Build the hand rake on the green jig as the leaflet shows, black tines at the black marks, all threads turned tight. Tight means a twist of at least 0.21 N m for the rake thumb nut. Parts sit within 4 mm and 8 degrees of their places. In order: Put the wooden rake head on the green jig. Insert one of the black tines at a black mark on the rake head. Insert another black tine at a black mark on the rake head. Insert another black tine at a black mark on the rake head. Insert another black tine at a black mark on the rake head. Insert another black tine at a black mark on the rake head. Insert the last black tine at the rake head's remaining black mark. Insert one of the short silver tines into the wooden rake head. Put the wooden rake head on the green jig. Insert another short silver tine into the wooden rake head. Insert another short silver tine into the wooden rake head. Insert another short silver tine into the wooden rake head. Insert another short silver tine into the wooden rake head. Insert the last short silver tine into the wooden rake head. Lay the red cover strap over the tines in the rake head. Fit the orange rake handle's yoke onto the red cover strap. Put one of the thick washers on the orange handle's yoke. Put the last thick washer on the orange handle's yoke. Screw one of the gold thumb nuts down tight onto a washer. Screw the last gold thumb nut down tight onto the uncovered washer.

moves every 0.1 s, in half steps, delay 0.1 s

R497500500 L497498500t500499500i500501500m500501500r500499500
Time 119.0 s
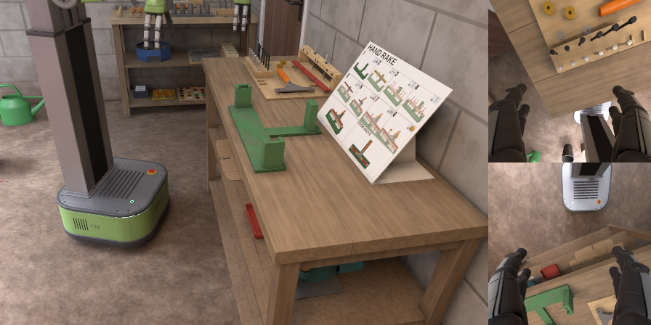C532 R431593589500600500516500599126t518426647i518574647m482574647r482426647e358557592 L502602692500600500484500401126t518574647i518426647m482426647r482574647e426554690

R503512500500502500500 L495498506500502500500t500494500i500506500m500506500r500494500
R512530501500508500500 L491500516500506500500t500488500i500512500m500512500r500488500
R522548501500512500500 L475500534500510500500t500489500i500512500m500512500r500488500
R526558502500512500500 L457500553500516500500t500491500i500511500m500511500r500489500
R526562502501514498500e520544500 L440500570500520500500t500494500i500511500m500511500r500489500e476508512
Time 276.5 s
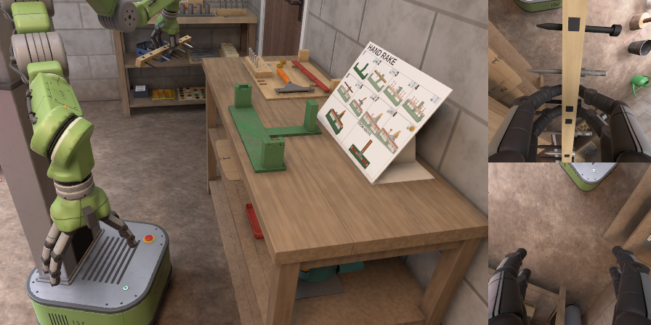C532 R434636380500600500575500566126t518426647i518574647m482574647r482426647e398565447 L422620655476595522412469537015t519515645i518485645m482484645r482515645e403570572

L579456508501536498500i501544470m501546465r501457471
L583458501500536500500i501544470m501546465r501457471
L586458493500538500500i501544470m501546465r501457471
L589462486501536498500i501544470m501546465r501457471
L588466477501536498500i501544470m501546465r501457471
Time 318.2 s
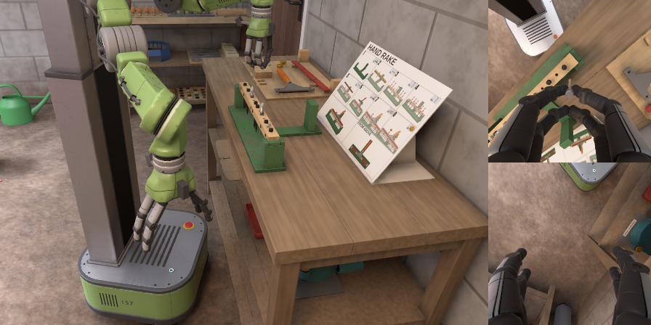C532 R470637402500600500576500565126t518426647i518574647m482574647r482426647e435565470 L515602562501600501554498584003t518509646i518491646m482494646r482506646e444556586

Re500500500 L479510478e492510501
L489514492
L497510500
L498506503
hold
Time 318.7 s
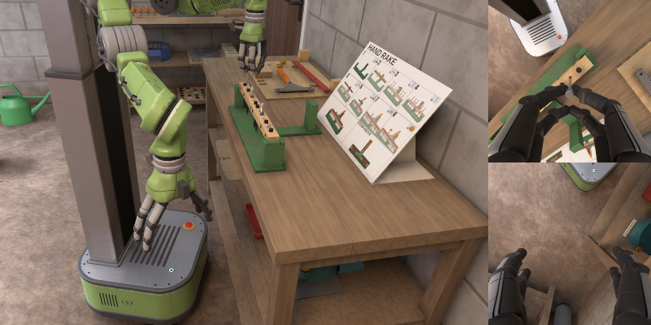C532 R470637402500600500576500565126t518426647i518574647m482574647r482426647e435565470 L511604557500600501554499584003t518509646i518491646m482494646r482506646e441558586

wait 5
L499498504
hold
hold
hold
L499508502497500500500
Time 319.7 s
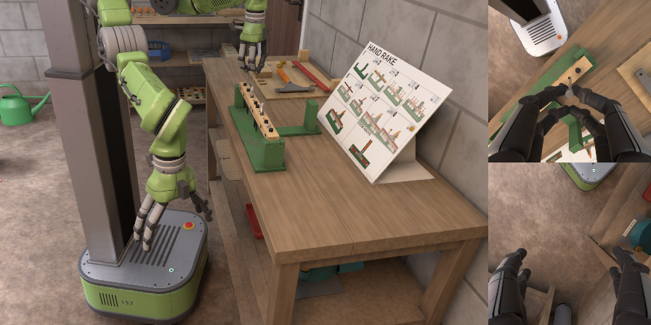C532 R470637402500600500576500565126t518426647i518574647m482574647r482426647e435565470 L511604558500600500554499584003t518509646i518491646m482494646r482506646e441558586

L499516502496500499500
L498522503
L498528503
L497540500498500499500
L497550500497500498500
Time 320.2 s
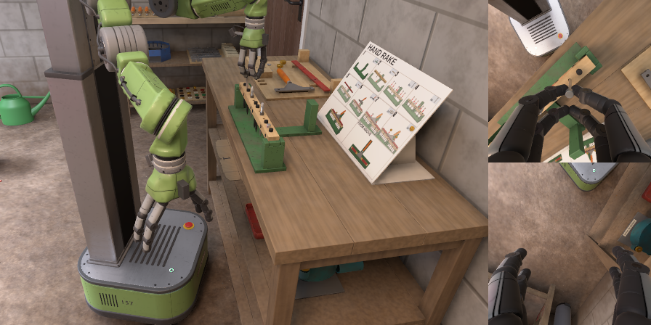C532 R470637402500600500576500565126t518426647i518574647m482574647r482426647e435565470 L511610558500600499554501584003t518509646i518491646m482494646r482506646e440560587

L498546503
L498534503500500497500t500496498i500505498m500504498r500495498
L499518502t500499499i500502499m500501499r500498499
L497506500t500501500i500499500m500499500r500501500
Lt500501500m500499500r500502500
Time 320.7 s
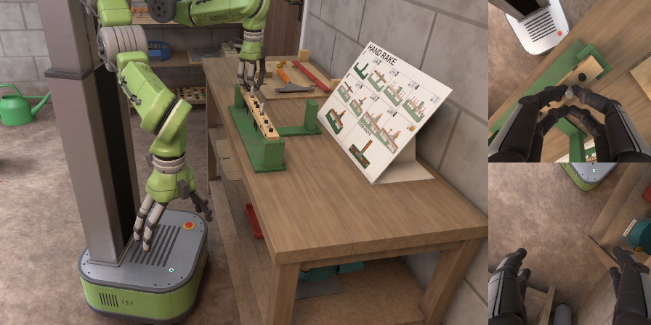C532 R470637402500600500576500565126t518426647i518574647m482574647r482426647e435565470 L511619558502600498554501584003t518509646i518490646m482493646r482506646e439564587

Lt500502500i500498500m500498500r500502500
Lt500503500i500497500m500498500r500503500
Lt500507500i500493500m500493500r500507500
Lt500510500i500490500m500492500r500509500
Lt500510501i500490501m500492501
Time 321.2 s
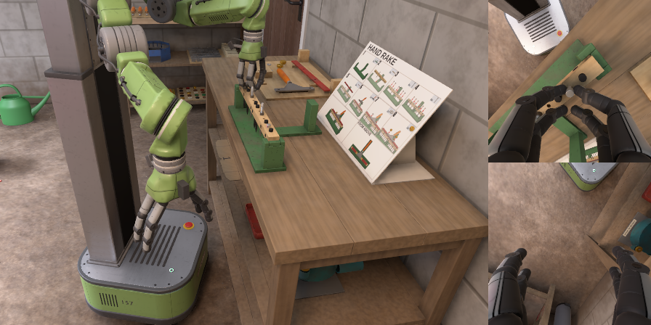C532 R470637402500600500576500565126t518426647i518574647m482574647r482426647e435565470 L511619558502600498554501584011t518514646i518487646m482489646r482511646e439564587

Lt500508501i500492501
Li500494501
Lt500502500i500499500m500500499
Lt500496499i500507498m500506497r500494498
Lt500494499i500509498m500508498r500493498
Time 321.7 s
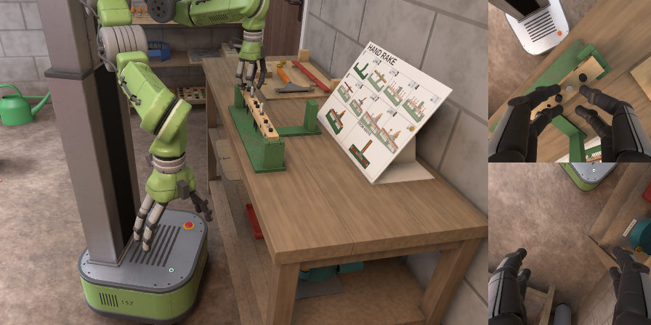C532 R470637402500600500576500565126t518426647i518574647m482574647r482426647e435565470 L511619558502600498554501584028t518522646i518478646m482483646r482517646e439564587

hold
L499496502m500503499
L499478502t500501502i500496502m500493502r500507502
L500458503t500503501i500494502m500491502r500508502
L506448512t500503501
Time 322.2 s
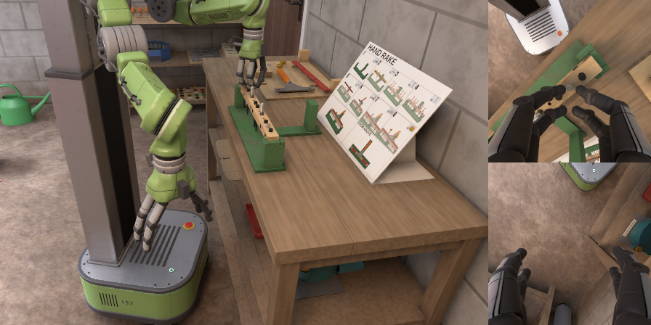C532 R470637402500600500576500565126t518426647i518574647m482574647r482426647e435565470 L511616558502600498554501584016t518517646i518485646m482487645r482513645e439564587

L515450523
L531466542
L547482558
L561494576
L565498587502500501500
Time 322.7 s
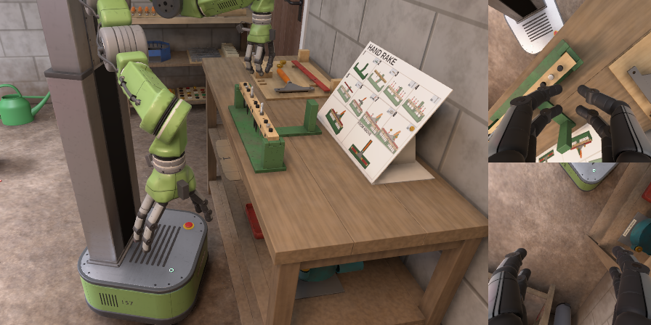C532 R470637402500600500576500565126t518426647i518574647m482574647r482426647e435565470 L519607567502600497554501584022t518519646i518481646m482481646r482518646e443560586

L558498597
L547498603
L530500608
L515498612
L497500614503500500500
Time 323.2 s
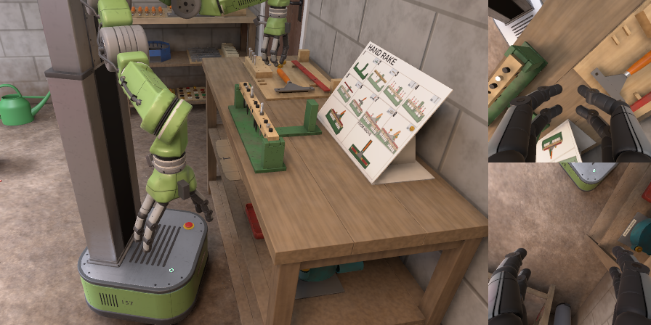C532 R470637402500600500576500565126t518426647i518574647m482574647r482426647e435565470 L532607593501600497554502584023t518519646i518481646m482481646r482518646e455560588

L485500613
L478500612
L478498612503500500500
L478498612
L481500612
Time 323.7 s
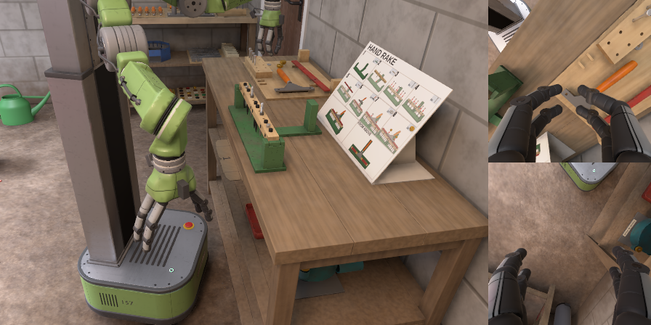C532 R470637402500600500576500565126t518426647i518574647m482574647r482426647e435565470 L528607622501600498554501584023t518519646i518481646m482481646r482518646e457561595

L481500612503500500500
L481500612
L482500613
L483500611
L484506600504500501500
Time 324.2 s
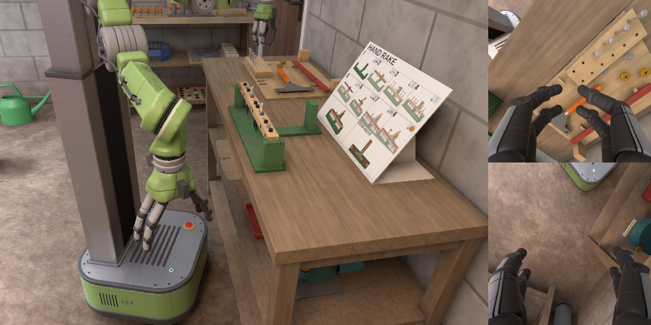C532 R470637402500600500576500565126t518426647i518574647m482574647r482426647e435565470 L524607651501600498554501584023t518519646i518481646m482481646r482518646e462560605

L486516584
L491534560
L493548537
L495560516
L498564506
